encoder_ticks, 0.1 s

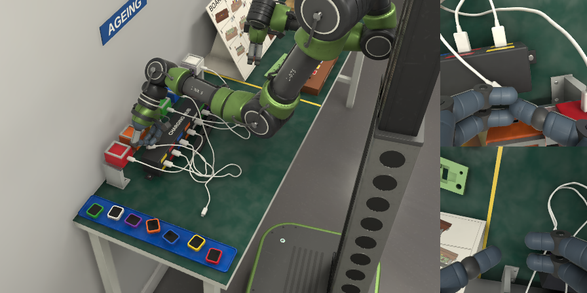R joints 1 -24 123 -39 -88 -100, 337 -290 157, 8 1 -100, -15 99 0, 22, tips 0 -20 130, 12 19 131, -12 19 131. L joints -21 14 75 -43 -86 -90, 558 122 101, 4 3 -100, 40 91 5, 0, tips 0 5 129, 12 -5 130, -12 -6 130. Torso joints 827. Base. Camera 36 1174 1292, 19 -67 -72, -96 -27 0
2056,1777,3451,1610,1049,907,22,0,-20,130,12,19,131,-12,19,131,1805,2209,2901,1561,1065,1022,0,0,5,129,12,-5,130,-12,-6,130,827,0,0,2048

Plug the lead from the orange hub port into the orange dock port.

2056,1777,3451,1610,1049,907,22,0,-20,130,12,19,131,-12,20,131,1786,2230,2867,1566,963,1123,8,0,15,129,12,-14,131,-12,-14,131,827,0,0,2048
